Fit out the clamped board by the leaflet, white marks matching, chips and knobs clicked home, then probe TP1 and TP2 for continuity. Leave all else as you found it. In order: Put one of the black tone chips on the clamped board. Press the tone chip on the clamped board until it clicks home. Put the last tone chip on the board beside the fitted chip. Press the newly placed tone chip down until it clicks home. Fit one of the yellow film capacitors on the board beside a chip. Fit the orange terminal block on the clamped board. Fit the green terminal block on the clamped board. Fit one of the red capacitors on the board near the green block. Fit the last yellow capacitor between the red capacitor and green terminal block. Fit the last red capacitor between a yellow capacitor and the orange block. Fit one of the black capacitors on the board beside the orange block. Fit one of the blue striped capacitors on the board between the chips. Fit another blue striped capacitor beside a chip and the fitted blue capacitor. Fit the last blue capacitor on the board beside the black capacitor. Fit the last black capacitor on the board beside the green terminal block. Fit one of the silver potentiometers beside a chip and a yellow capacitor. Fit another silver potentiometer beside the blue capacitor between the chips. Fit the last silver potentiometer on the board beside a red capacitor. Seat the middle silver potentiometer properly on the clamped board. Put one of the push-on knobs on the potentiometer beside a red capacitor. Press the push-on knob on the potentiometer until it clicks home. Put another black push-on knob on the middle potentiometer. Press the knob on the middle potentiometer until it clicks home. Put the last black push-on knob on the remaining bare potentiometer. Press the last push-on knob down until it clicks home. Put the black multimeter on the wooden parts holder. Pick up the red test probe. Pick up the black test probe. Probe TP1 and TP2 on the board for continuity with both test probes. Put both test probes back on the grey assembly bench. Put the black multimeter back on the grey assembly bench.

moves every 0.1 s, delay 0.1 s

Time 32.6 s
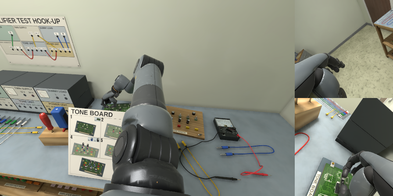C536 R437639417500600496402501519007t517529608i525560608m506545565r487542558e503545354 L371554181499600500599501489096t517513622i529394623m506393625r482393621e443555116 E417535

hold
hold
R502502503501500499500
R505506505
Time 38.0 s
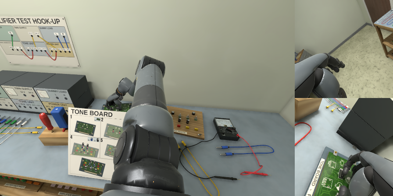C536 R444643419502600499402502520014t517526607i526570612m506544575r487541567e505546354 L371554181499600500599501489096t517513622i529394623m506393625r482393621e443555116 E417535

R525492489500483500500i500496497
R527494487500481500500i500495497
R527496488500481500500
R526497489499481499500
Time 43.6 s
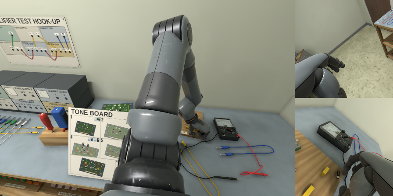C536 R570644363499600499598500481013t517526607i526567609m506544575r487541567e519517342 L371554181499600500599501489096t517513622i529394623m506393625r482393621e443555116 E417535

hold
hold
R500500500
R500501501500498500500
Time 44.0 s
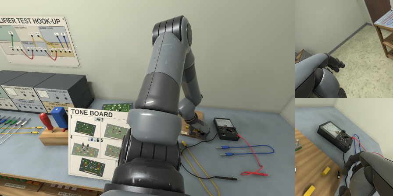C536 R570644363499600499598500481013t517526607i526567609m506544575r487541567e519517342 L371554181499600500599501489096t517513622i529394623m506393625r482393621e443555116 E417535

R500501501500496501500
R501501501500494501500
R502501500500492500500
R501502500500491500500
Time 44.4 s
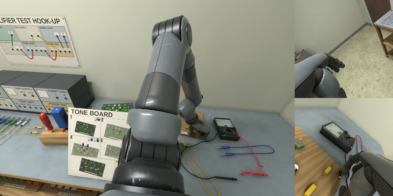C536 R570645363499600499599501486013t517526607i526567609m506544575r487541567e519517341 L371554181499600500599501489096t517513622i529394623m506393625r482393621e443555116 E417535

R501502501500493500500
R501504501500496500500
R501506500500498500500
R500505499
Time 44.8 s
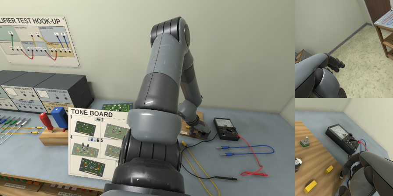C536 R571646364499600499600501497013t517526607i526567609m506544575r487541567e518518342 L371554181499600500599501489096t517513622i529394623m506393625r482393621e443555116 E417535

hold
hold
Ri500501501
hold
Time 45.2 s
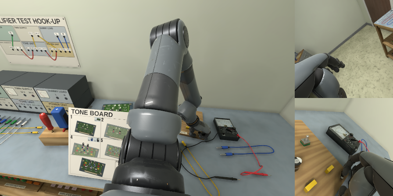C536 R571646364499600500600501497012t517527607i526566608m506544575r487541567e518519343 L371554181499600500599501489096t517513622i529394623m506393625r482393621e443555116 E417535

R499503500t500503500i500496501
R499504500t500504500
Rt500504500
Rt500503500i500496501
R498504501t500502500i500497501
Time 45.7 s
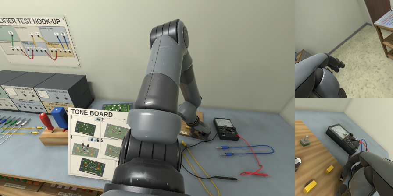C536 R572647364499600500600501497006t517530608i525561608m506544575r487541567e517519344 L371554181499600500599501489096t517513622i529394623m506393625r482393621e443555116 E417535

Rt500502500i500496501
Rt500502500i500497501
Rt500503500i500497502
Rt500504500i500497502
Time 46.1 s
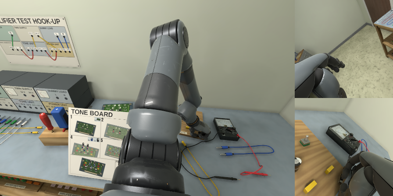C536 R572647364499600500600501497001t517533608i525556607m506544575r487541567e518519344 L371554181499600500599501489096t517513622i529394623m506393625r482393621e443555116 E417535

Rt500504500i500497502
Rt500504500i500497502
R498502500t500501499i500501501
R499499500t501503498i500501500m500500498r500500498
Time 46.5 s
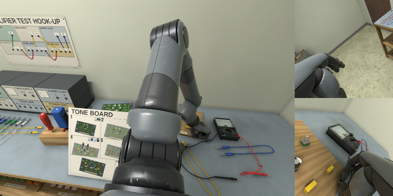C536 R572646364499600500600501497000t517535608i524552608m506544575r487541567e518519344 L371554181499600500599501489096t517513622i529394623m506393625r482393621e443555116 E417535

R499492500i500500499m500500497r500500497
R499482500t501504498i500497499
R495478499500503499500t500503499m500500497r500500497
R488483500500509499500t499499501i500501502m500500503r500500503
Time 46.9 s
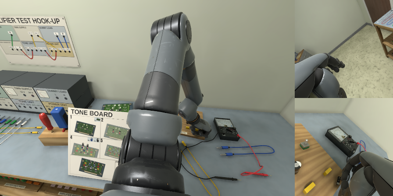C536 R571641364499600499600501497000t518538606i524551607m506544572r487541564e518515340 L371554181499600500599501489096t517513622i529394623m506393625r482393621e442555116 E417535

R482490502500514500500t499503501i500499501m500500503r500500503
R478495505500517501500i500499501
R476498507500519500500t500504500r500500501
R476500507500519500500t501501499i500498499r500500499
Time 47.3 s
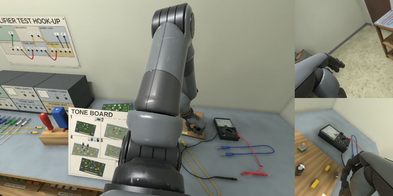C536 R563637365499600500597501475000t517540608i524551609m506544575r487541566e518510337 L371554181499600500599501489096t517513622i529394623m506393625r482393621e443555116 E417535

R476500508500518500500t501502499i500497498m500500497r500500497
R476500510500518500500
R475500511500519501500m500500497r500500497
R475501511500519501500m500500497r500500498
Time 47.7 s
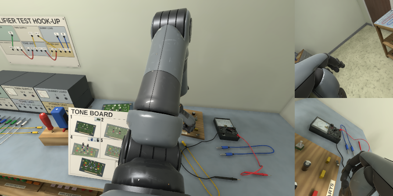C536 R552637369500600500586500449000t517540607i524551609m506544572r487541564e518512339 L371554181499600500599501489096t517513622i529394623m506393625r482393621e443555116 E417535

R476501511500518500500r500501498
R477500511500518500500m500500498
R476500510500518500500
R476500510501518500500
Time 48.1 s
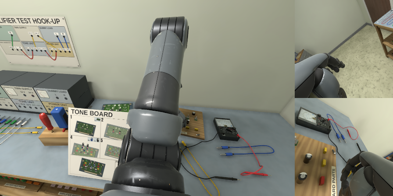C536 R541637373499600500569500427000t517540608i524551609m506544569r487541562e517516341 L371554181499600500599501489096t517513622i529394623m506393625r482393621e443555116 E417535

R476501511501519500500
R477501512500519501500
R476501512500518501500
R476501511500518500500t500501499i500498499
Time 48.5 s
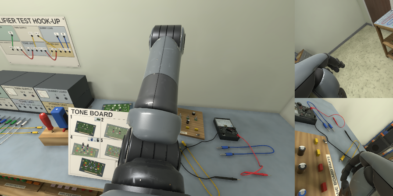C536 R531637378499600500546500411000t517540608i524551609m506544569r487542562e516521344 L371554181499600500599501489096t517513622i529394623m506393625r482393621e443555116 E417535

R477501511500519500500
R477501511501519500500
R476501511501518500500
R476500511500518500500
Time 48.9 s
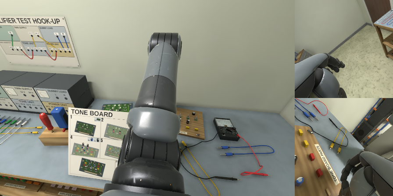C536 R520637382500600500519500402000t517539607i524551609m506544569r487542562e515526347 L371554181499600500599501489096t517513622i529394623m506393625r482393621e443555116 E417535

R476500512500519501500
R477501512501519501500
R477501511501518500500
R476501512501518500500
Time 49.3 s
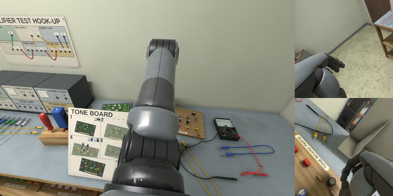C536 R510637388500600500491500400000t517539607i524551609m506544569r487542562e514530349 L371554181499600500599501489096t517513622i529394623m506393625r482393621e443555116 E417535

R476501512500518500500
R476501512500518501500
R476501512501519501500
R477501512501519500500t501502499i500498499
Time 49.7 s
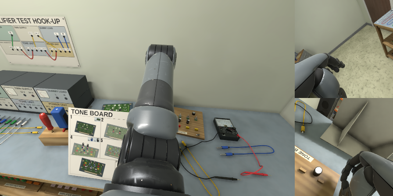C536 R499638393500600500464500407000t517539607i524551609m506544569r487542562e513535351 L371554181499600500599501489096t517513622i529394623m506393625r482393621e443555116 E417535

R477501512500519500500
R477500512501518500500
R477501512501518500500
R477501512501518501500
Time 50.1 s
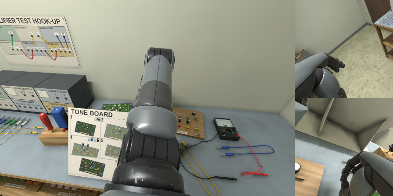C536 R489638398501600500440501420000t517539607i524550609m506544569r487542562e512537352 L371554181499600500599501489096t517513622i529394623m506393625r482393621e443555116 E417535

R477501513501519501500
R477500513501519500500
R477501512500518500500
R477501512500518501500
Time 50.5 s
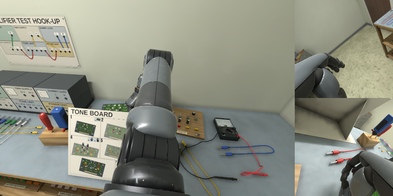C536 R479638403501600500420501440000t517539607i524550609m506544569r487542562e511539353 L371554181499600500599501489096t517513622i529394623m506393625r482393621e443555116 E417535

R476501513501519501500
R477501513501519500500
R477501513501518500500
R477500514501518501500
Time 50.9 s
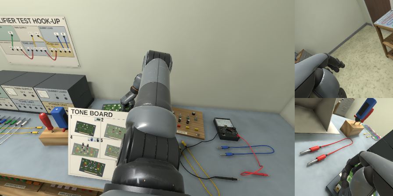C536 R469639409501600499406500465000t517539607i524550609m506544569r487542562e510540353 L371554181499600500599501489096t517513622i529394623m506393625r482393621e443555116 E417535

R478501514501519501500
R477501514501519500500
R478501514501518500500i500499499
R480502514501517500500t500501499
